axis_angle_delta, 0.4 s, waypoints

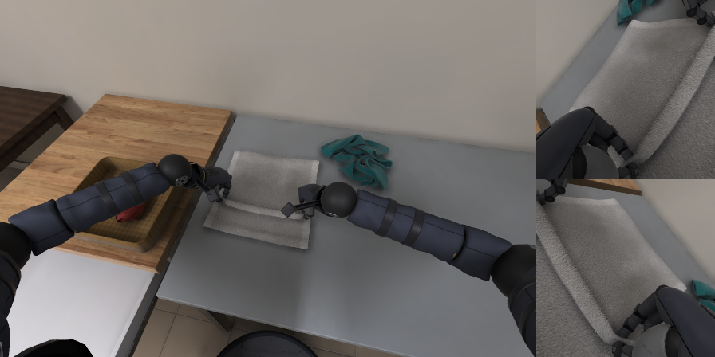R 495 -78 820, -7 -2 -100, 95 30 -7, 0, tips 16 39 123, 16 56 124, 7 45 63, -10 42 56, -22 42 51. L 532 174 821, -6 4 -100, -82 57 7, 0, tips 15 -39 123, 16 -56 124, 7 -45 63, -10 -43 56, -22 -42 51. Base. Head 4 52. Camera 125 5 1447, 62 4 -79, 7 -100 0

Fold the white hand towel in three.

right position: 0.2 0.0 0.5; rotation: 0.41 -0.91 0.01 1.4; gripper: 1.4; thumb: -0.2 -1.5 0.1; index: -0.2 1.3 0.1; middle: -0.1 -0.1 1.1; ring: 0.0 -0.2 0.9; little: 0.1 -0.2 0.9
left position: 0.1 0.0 0.4; rotation: -0.55 -0.84 -0.02 1.6; gripper: 1.4; thumb: 0.0 1.5 0.1; index: -0.1 -1.4 0.1; middle: -0.1 0.2 1.0; ring: 0.0 0.3 0.9; little: 0.1 0.3 0.7
base: 0.0 0.0 0.0
head: 0.0 -0.1
